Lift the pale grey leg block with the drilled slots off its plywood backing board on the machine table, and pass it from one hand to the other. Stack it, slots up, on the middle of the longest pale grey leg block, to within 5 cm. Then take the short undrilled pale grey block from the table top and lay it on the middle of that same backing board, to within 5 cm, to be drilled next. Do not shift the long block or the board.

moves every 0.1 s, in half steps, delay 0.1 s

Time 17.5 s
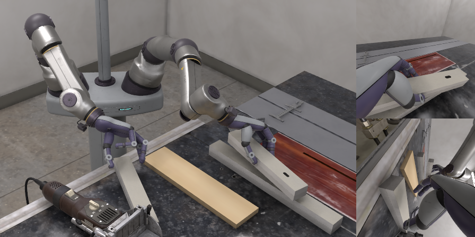C534 R474746566529555422594500534080t516503637i527600638m505599638r489531588 L577742568534579449416501445044t517480637i525420638m506419638r486419634

L503500495498492499500
hold
hold
hold
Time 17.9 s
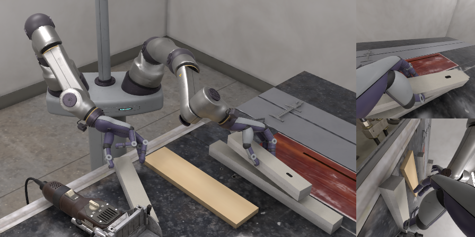C534 R474746566529555422594500534080t516503637i527600638m505599638r489531588 L578742567536578449418500442044t517480637i525420638m506419638r486419634

hold
hold
hold
L500494500
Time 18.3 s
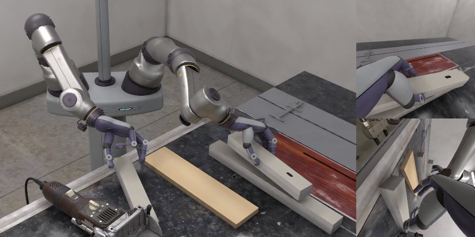C534 R474746566529555422594499534080t516503637i527600638m506599638r489531588 L578742567536578449418500442044t517480637i525420638m505419638r486419634

hold
hold
hold
R503514490 L502506501498500499500
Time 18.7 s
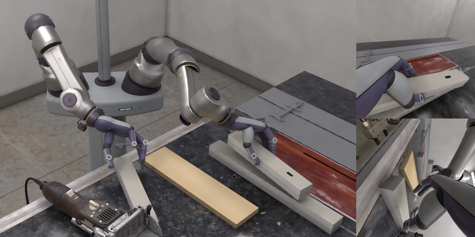C534 R474746566529555422594499534080t516503637i527600638m506599638r489531588 L578742567536578449418500442044t517480637i525420638m506419638r486419634

R507528481 L504516501
R508536475 L504522501498500501500
R509534473500502500500t500503500i500499500m500497500 L501522502496502501500
R509534473t500505500i500497500m500495500 L501518504
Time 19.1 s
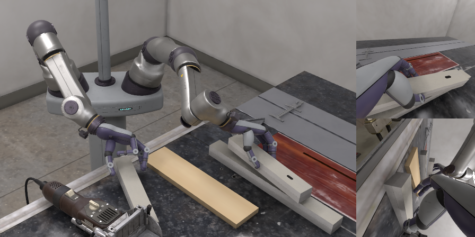C534 R476753561528556422594500534079t516503637i527600638m506599638r489531588 L578746567536577448418499443044t517480637i525420638m505419638r486419634

R508532477m500495500 L499514504498500501500t503470492i499516496m500509497r500503500
R505526481t500505500i500497500m500495500 L498510501t501489498i500506499m500503499r500501500
R504518486t500504500i500497500m500495500 L500504500t500501500i500499500m500499500r500499500
R502510492t500504500i500497500m500495500 Lt500501500i500499500m500499500r500499500
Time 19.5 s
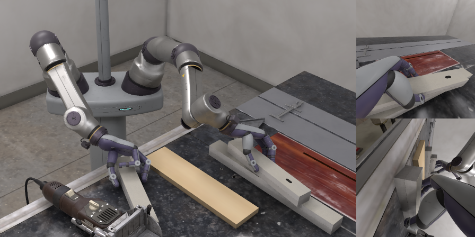C534 R478758557528556422594500533069t516509637i527596638m506593638r489531588 L578749568535577447418498443046t516481637i525419638m506418638r485418634

Rt500504500i500496500m500495500 Lt500501500i500498500m500498500r500498500
Rt500504500i500496500m500495500 Lt501501500i500498500m500497500r500497500
Rt500504500i500496500m500495500 Lt501505500i501494500m500494500r499494500
Rt500504500i500496500m500495500 Lt500511500i501489500m500490500r499490500
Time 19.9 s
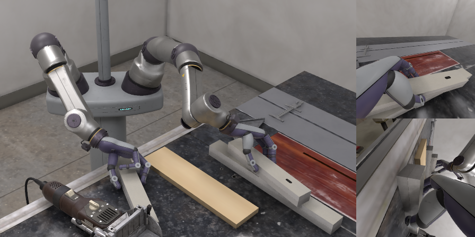C534 R478759556528555422594500533059t516514637i526591638m506587638r489531588 L578749568535577447418498443052t517484637i525416638m505415638r485415634

Rt500504500i500496500m500495500 Lt500514500i501485500m500486500r499486500
Rt500504500i500495500m500495500 L500502500r499488500
Rt500504500i500495500m500500499 Lt500505500
Rt500504500i499494500m500501500
